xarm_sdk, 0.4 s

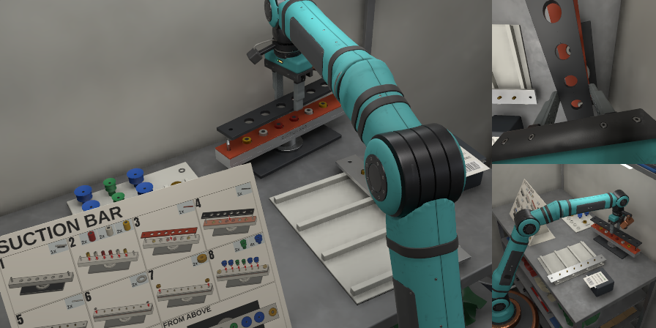R 786 -325 141, 0 0 -100, 100 -1 0, 56. Base. Camera -109 515 849, 64 -50 -59, -64 -76 -4
arm.set_servo_cartesian([785.9, -324.6, 140.6, -179.7, -0.1, 89.7])
arm.set_gripper_position(430)
base.move(0.0, 0.0, 0.0)

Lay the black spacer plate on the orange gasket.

arm.set_servo_cartesian([793.9, -325.6, 124.0, -179.9, -0.2, 87.9])
arm.set_gripper_position(353)
base.move(0.0, -0.1, 0.0)
